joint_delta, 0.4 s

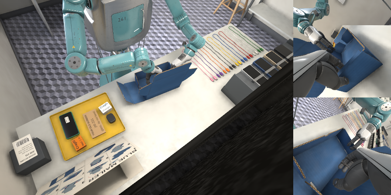R joints 69 29 -69 102 65 -72 -27, 485 -58 97, 20 -20 -96, 4 98 -20, 30, tips 15 25 124, 21 70 125, 4 70 125. L joints 31 26 -24 101 69 -74 -64, 486 112 57, 25 -18 -95, -1 98 -19, 3, tips 13 -35 124, 25 -51 124, 3 -55 126. Torso joints 265. Base. Camera 892 -429 890, -38 32 -87, 56 83 6

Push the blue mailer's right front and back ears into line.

R461574506490491557418500t500500500i500500500m500500500 L500500500499501501499497t506470487i495516492m501513494
